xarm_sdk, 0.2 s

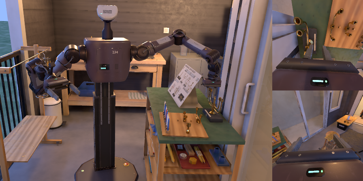R 492 -265 325, 77 54 -34, 58 -81 3, 110. L 279 673 178, 0 0 -100, -29 -96 0, 32. Base. Camera 1600 -259 725, -90 27 -33, 28 96 4
right.set_servo_cartesian([492.4, -265.2, 324.6, 175.1, -70.2, 40.0])
right.set_gripper_position(850)
left.set_servo_cartesian([279.0, 672.9, 177.8, -179.9, 0.0, -16.8])
left.set_gripper_position(245)
base.move(0.0, 0.0, 0.0)

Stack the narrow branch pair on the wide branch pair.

right.set_servo_cartesian([492.5, -265.2, 324.5, 175.2, -70.2, 40.0])
left.set_servo_cartesian([296.8, 634.0, 150.7, -180.0, 0.1, -17.3])
base.move(-0.1, 0.1, 0.0)
